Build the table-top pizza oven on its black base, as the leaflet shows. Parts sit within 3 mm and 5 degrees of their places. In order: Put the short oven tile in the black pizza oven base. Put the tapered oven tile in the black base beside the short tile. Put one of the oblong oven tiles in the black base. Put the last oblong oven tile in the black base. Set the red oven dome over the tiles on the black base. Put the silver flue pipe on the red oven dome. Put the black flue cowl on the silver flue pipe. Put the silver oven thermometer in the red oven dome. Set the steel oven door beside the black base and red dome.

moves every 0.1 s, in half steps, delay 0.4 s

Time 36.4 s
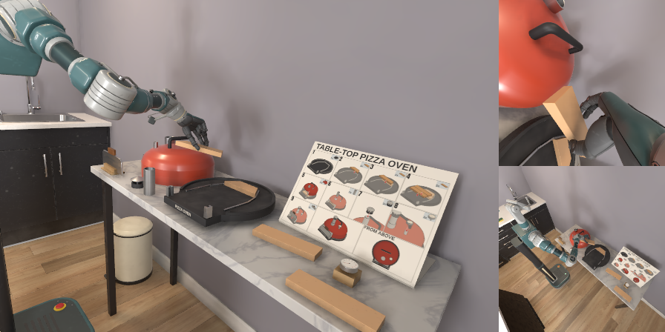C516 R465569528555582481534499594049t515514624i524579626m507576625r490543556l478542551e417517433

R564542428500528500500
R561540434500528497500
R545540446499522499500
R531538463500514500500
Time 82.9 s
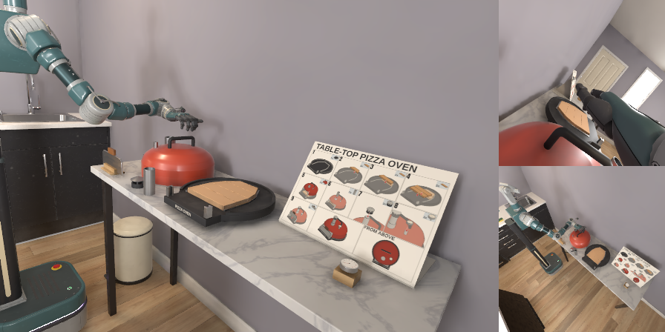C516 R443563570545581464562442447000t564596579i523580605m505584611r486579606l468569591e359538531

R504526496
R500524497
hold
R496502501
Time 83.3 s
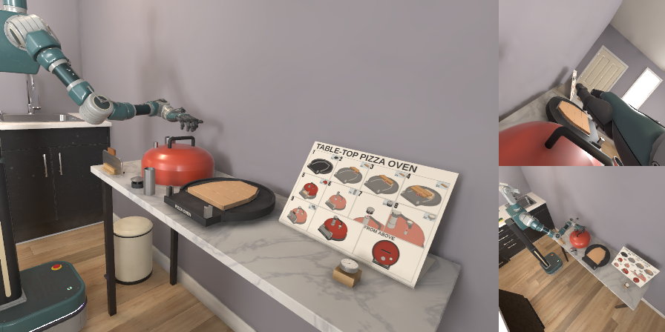C516 R443565570545581463562442447000t564596579i523580605m505584611r486579606l468569591e359538532

R496498501
hold
R496502499
R493516499500498500500
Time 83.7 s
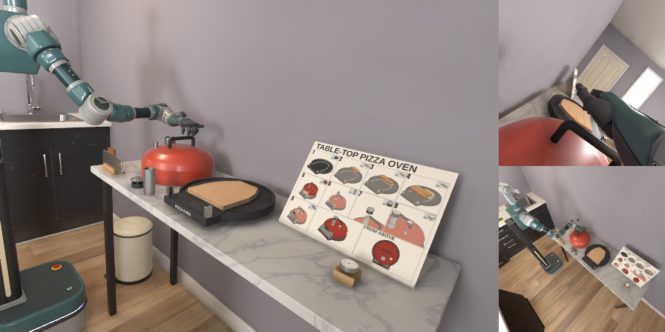C516 R444568570545581463562442447000t564596579i523580605m505584611r486579606l468569591e358539532

R490530501
R487534504
R487532507
R490530507
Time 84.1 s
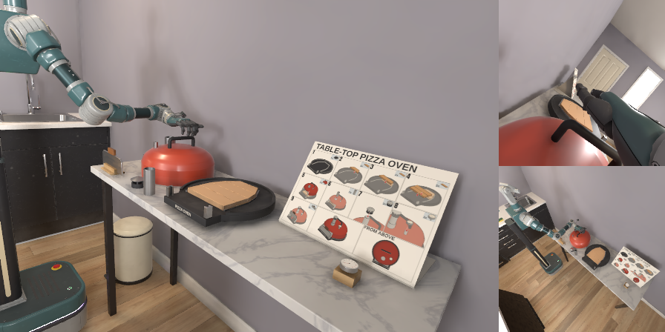C516 R443570570545581464562442447000t564596579i523580605m505584611r486579606l468569591e357539532

R492524506
R494512503
hold
hold
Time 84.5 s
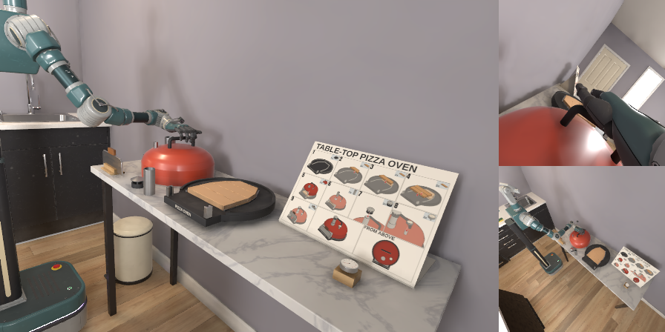C516 R441577571545581464562442447000t564596579i523580605m505584611r486579606l468569591e355541533

Ri499492496m500492496r501492496l501494497
Ri499481487m500478485r501479486l502484488
Ri499477479m500474477r501476477l502482481
Ri500487488m500485486r501486487l501490489
Ri501498498m500498498r500498498l500499499
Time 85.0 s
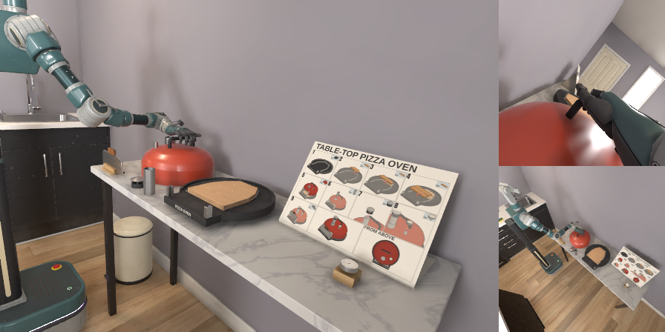C516 R441579572545581464562442447000t564596579i523580605m505584611r487578605l469568591e354542535

Rt498501500i501499498m500499498r500499498l500499499
Rt497502500i500498497m500498497r500498497
Rt495502500l500499498
R494494503t495502499i500498496m500497496r500498496l500499498
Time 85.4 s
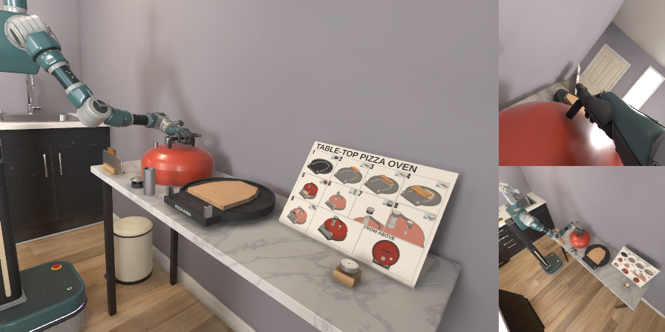C516 R441580571545582464562442447000t564596579i522558587m505559591r488555586l471551576e354542535

R486482508i500498496m500498496r500498497l500499498
R480468517t496501499m500498497
R477456523t497501499i500499497m500498497r500499498
R477452523t497501499i500499498r500499498l500500498
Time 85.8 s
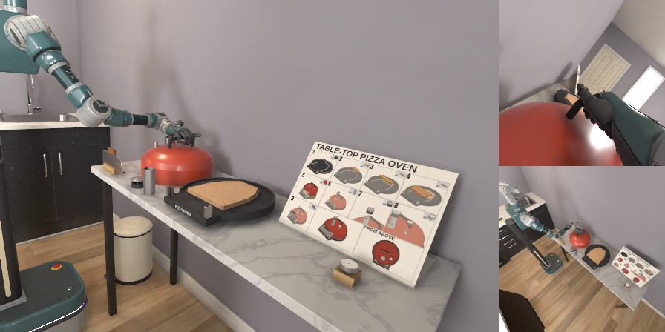C516 R441580572546581464562442447000t561598579i522557585m505557589r488553584l470550576e354542535

R475446523t498501500i500499498m500499498l500500498
R475446520500500500500m500499498r500499498e511492506
R482444516i500499498l500500498e514488503
R487444510m500499498
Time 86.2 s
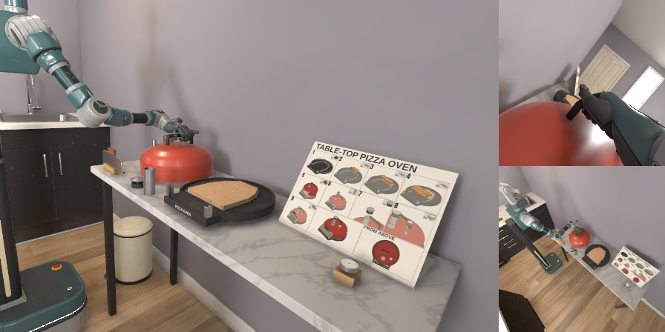C516 R438575575546581464562442447000t556599578i522554582m505555585r488551581l471549576e354542535

R490448507
R492460503
R494474500i500500499
Rr500500499l500500499
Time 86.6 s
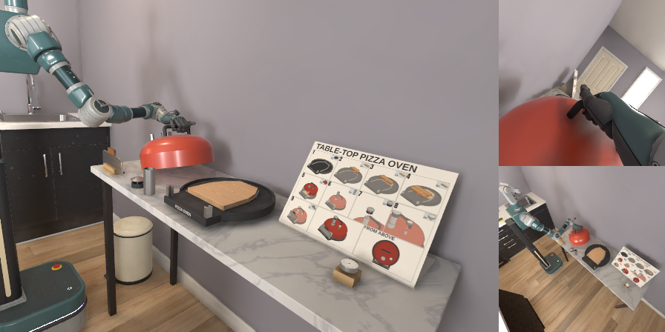C516 R434565579547581464561441447000t555600578i522552581m505553583r488550579l471548576e356541535

hold
hold
hold
hold
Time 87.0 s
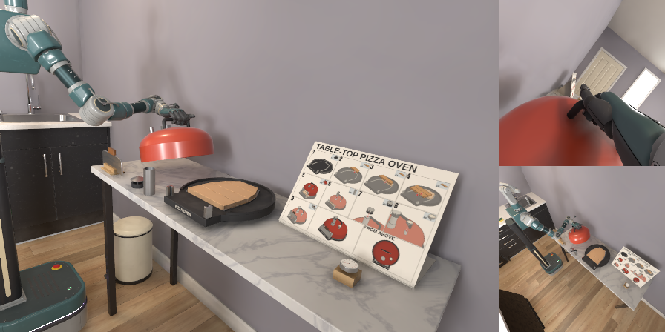C516 R434559579547581464561441447000t554600578i522552581m505553582r488550579l471548575e356540535

R493492501r500500499
hold
hold
R493490501
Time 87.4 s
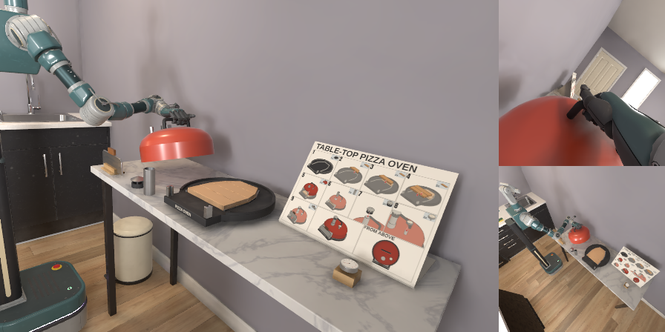C516 R434560579547581464561441447000t554600578i522552581m505553582r488550579l471548576e356540535

hold
hold
R494478500i500500499
R494466500
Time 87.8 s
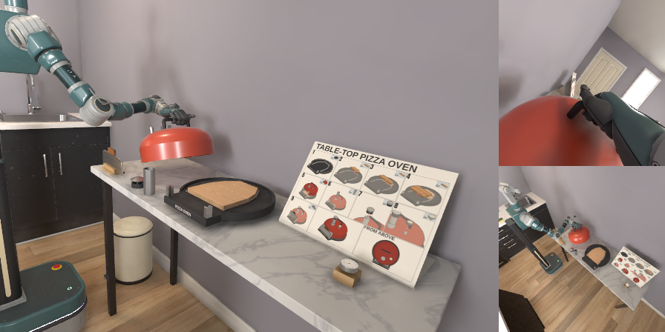C516 R434560579547581464561441447000t554600578i522552581m505553582r488550579l471548576e356540535

R496450501r500500499l500500498e507494507
R496440501e500498514
R496426501e497502523
R496420501e494502528
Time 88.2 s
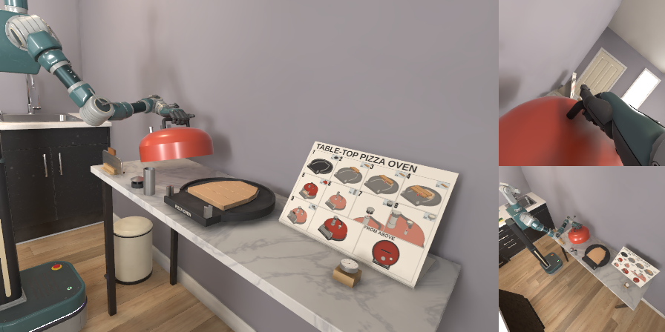C516 R433558579547581464561441447000t554600578i522551581m505553582r488550579l471548576e357540535

R496420501e493502535
R496424501r500500499e492502540
R496438501e492502537
R496450501e493500533
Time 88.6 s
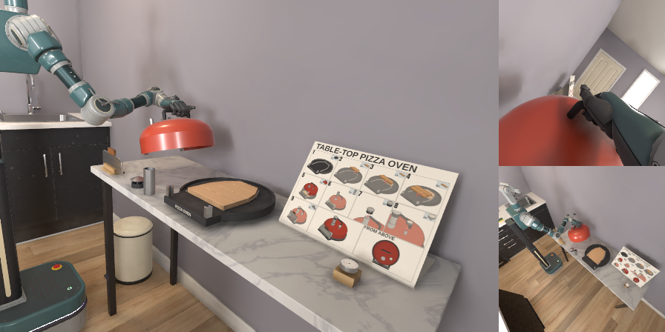C516 R434546579547581465561441447000t554600578i522551581m505553582r488549579l471547576e356541539

R496462501e494498525
R494472500e497498517
hold
hold
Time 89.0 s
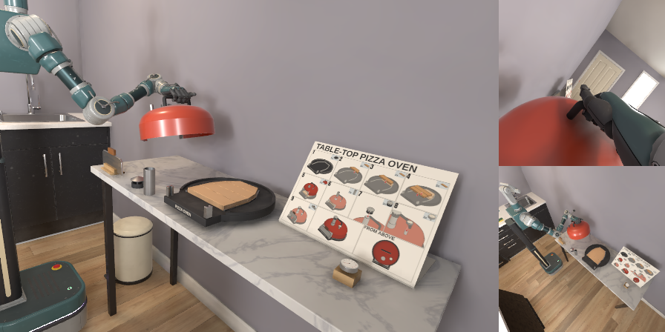C516 R434533580547581465561441447000t554600578i522551581m505553582r488549579l471547576e353542546

hold
B500499500
B499496501
B497493502
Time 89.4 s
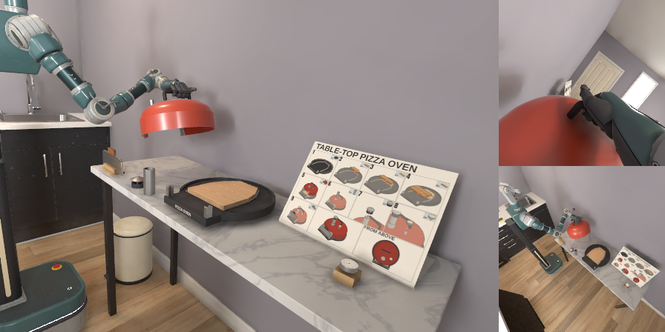C516 R434530579547581464561441447000t554600578i522551581m505553582r488549579l471547576e352542548

B495490503
B494486503
B492482504
R496490501500500506500 B491479505
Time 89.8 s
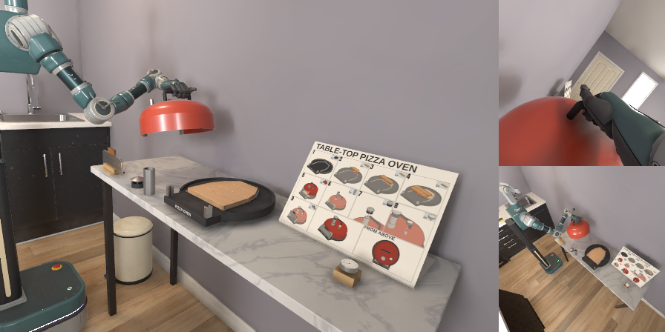C516 R434530579547581464561441447000t554600578i522551581m505553582r488549579l471547576e353542546

R496492501 B489477506
B488473507
B487470508
B486467509
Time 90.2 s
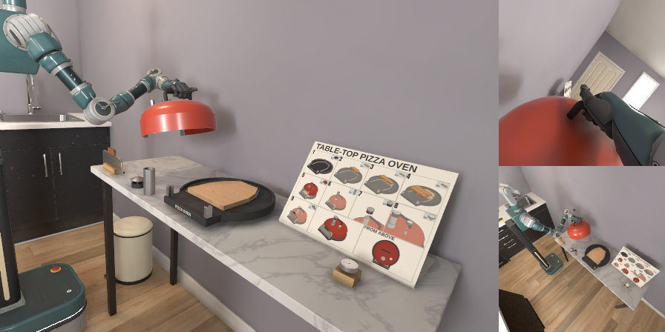C516 R437530574547581465562441448000t554600578i522551581m505553582r488549579l471547576e356542540

B485465509
B484462510
B483459510
B482457511
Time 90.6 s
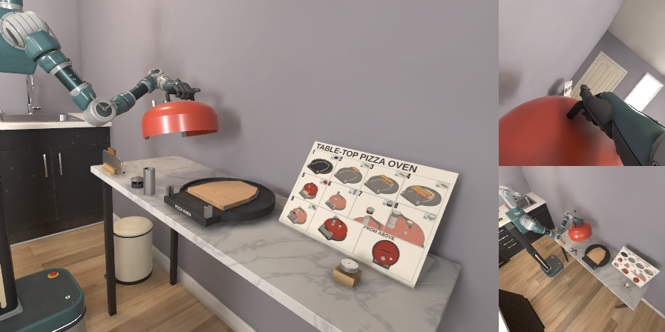C516 R441530566547581466564442449000t554600578i522551581m505553582r488549579l471547576e362542530

B481455511
B480453512
B479451513
B478449513
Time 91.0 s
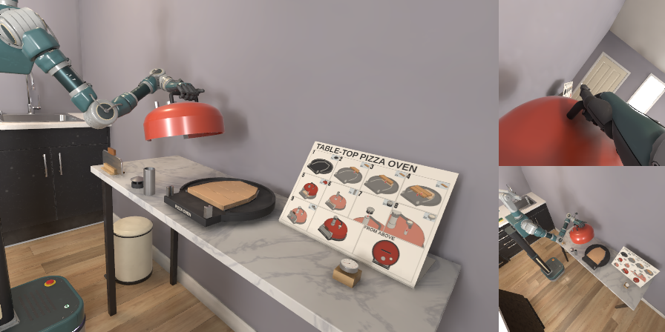C516 R448530555548581468565442451000t554600578i522551581m505553582r488549579l471547576e370542516

B477448513
B477447513
B477446514
B477445514
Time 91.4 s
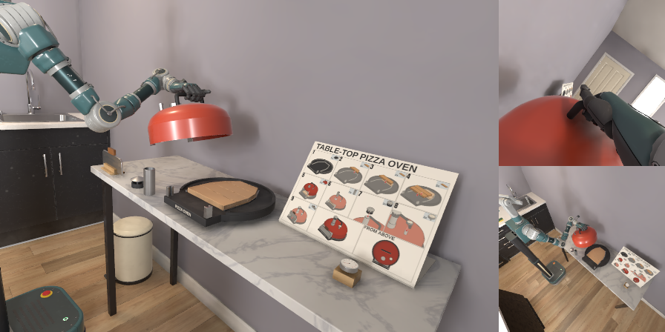C516 R457530541550581469567442454000t554600578i522551581m505553582r488549579l471547576e380542499

B477445515
B477445514
B476444514
B476444514
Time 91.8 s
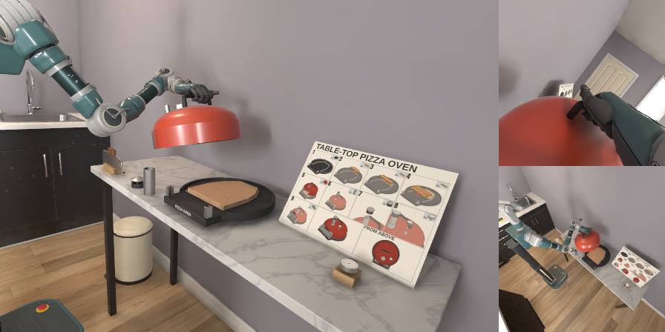C516 R467530526551581472569442456000t554600578i522551581m505553582r488549579l471547576e393542480

B477445515
B477446514
B477446514
B477447513
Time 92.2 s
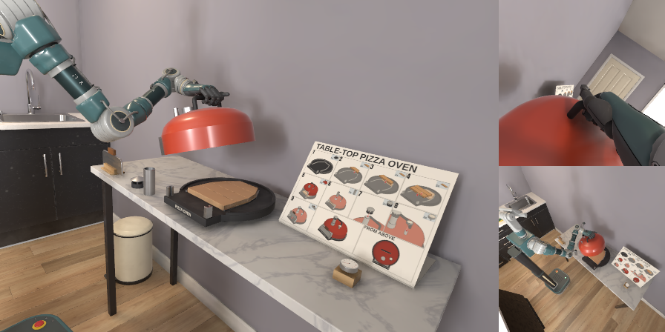C516 R479530511552581474570442459000t554600578i522551581m505553582r488549579l471547576e406542462

B478449513
B479450513
B480452513
B480454512
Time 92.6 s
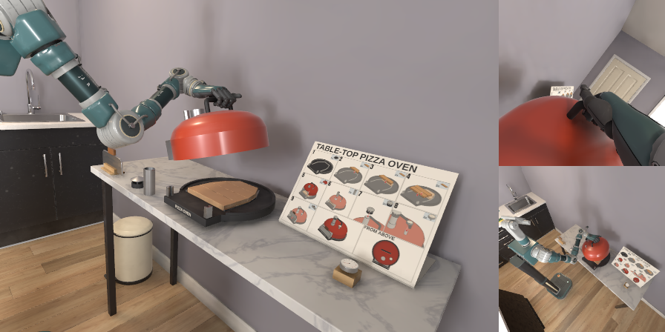C516 R490530496553581476572442463000t554600578i522551581m505553582r488549579l471547576e420542445

B481456511
B482458511
B483460510
B484463509
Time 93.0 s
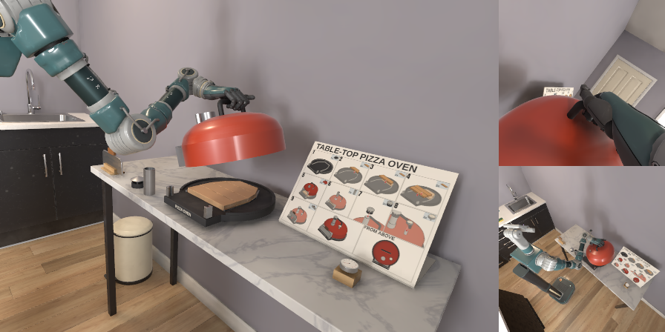C516 R502530484554581478574442465000t554600578i522551581m505553582r488549579l471547576e433542430

B485465509
B487468509
B488472508
B489475506
